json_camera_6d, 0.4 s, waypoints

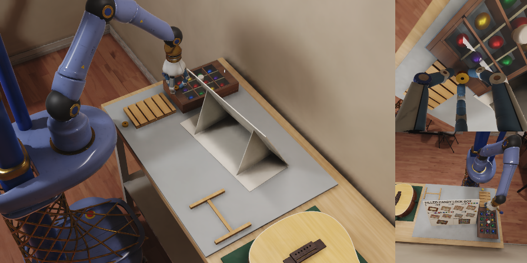R -91 -181 2015, 0 68 74, 76 48 -44, 31, tips 0 -23 147, 21 12 147, -20 12 146. Base. Camera 1441, 0 -68 -73
{"arm": {"position": [-0.091, -0.181, 2.015], "rotation": [0.653, -0.558, 0.512, 0.757, 0.479, -0.444], "gripper": 0.031, "thumb": [0.000, -0.023, 0.147], "index": [0.021, 0.012, 0.147], "middle": [-0.020, 0.012, 0.146]}, "base": [0.000, 0.000, 0.000]}

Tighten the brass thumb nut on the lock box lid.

{"arm": {"position": [-0.091, -0.181, 2.015], "rotation": [-0.128, -0.730, 0.672, 0.992, -0.096, 0.084], "gripper": 0.031, "thumb": [0.000, -0.023, 0.147], "index": [0.021, 0.012, 0.147], "middle": [-0.020, 0.011, 0.146]}, "base": [0.000, 0.000, 0.000]}
